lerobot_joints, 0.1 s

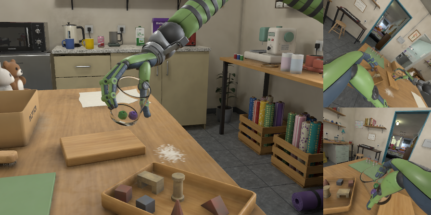R joints 10 51 11 81 73 16 -95, 831 -119 941, 18 46 -87, 90 28 34, 76, tips 15 -2 147, 22 90 144, 6 89 144. L joints 11 8 -10 143 -60 -45 91, 532 203 1072, 33 -88 -35, -92 -38 7, 118, tips 15 27 141, 23 -110 144, 6 -110 144. Torso joints 470. Camera 935 584 1135, -23 -94 -27, -97 24 1
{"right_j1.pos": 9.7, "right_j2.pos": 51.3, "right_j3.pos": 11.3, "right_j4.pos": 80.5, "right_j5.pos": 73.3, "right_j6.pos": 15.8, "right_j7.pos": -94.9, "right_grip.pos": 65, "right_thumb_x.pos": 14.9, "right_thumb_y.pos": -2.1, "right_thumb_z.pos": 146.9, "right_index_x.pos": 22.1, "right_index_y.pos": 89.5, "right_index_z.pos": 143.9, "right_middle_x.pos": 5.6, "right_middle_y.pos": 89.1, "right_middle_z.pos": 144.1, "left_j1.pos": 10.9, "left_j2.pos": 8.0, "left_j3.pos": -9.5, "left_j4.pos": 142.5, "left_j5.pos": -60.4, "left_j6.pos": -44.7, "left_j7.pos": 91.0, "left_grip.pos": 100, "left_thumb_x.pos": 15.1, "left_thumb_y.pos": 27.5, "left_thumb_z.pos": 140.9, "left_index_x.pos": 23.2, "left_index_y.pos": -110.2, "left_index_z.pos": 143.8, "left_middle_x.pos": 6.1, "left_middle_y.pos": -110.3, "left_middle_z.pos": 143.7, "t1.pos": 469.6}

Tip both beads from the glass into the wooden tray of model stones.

{"right_j1.pos": 1.5, "right_j2.pos": 55.5, "right_j3.pos": 5.8, "right_j4.pos": 73.2, "right_j5.pos": 64.5, "right_j6.pos": 19.2, "right_j7.pos": -90.1, "right_grip.pos": 52, "right_thumb_x.pos": 16.2, "right_thumb_y.pos": 23.8, "right_thumb_z.pos": 149.7, "right_index_x.pos": 21.0, "right_index_y.pos": 64.5, "right_index_z.pos": 140.0, "right_middle_x.pos": 5.2, "right_middle_y.pos": 75.3, "right_middle_z.pos": 141.8, "left_j1.pos": 10.9, "left_j2.pos": 8.0, "left_j3.pos": -9.5, "left_j4.pos": 142.5, "left_j5.pos": -60.4, "left_j6.pos": -44.7, "left_j7.pos": 91.1, "left_grip.pos": 100, "left_thumb_x.pos": 15.1, "left_thumb_y.pos": 27.5, "left_thumb_z.pos": 140.9, "left_index_x.pos": 23.2, "left_index_y.pos": -110.2, "left_index_z.pos": 143.8, "left_middle_x.pos": 6.1, "left_middle_y.pos": -110.3, "left_middle_z.pos": 143.7, "t1.pos": 469.6}
